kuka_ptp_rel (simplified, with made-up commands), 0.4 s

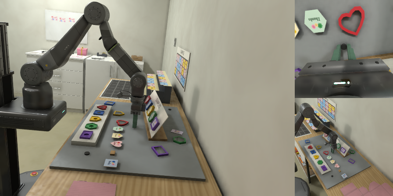R joints 4 50 83 0 47 -3, 584 -102 27, 0 0 -100, 2 100 0, 19. Torso joints 442. Base. Camera 597 -1148 487, 3 96 -29, 99 0 10

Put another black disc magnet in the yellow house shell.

PTP_REL {A1 0.59, A2 -6.40, A3 7.09, A4 0.60, A5 -0.91, A6 -1.01}
GRIP(13.9)
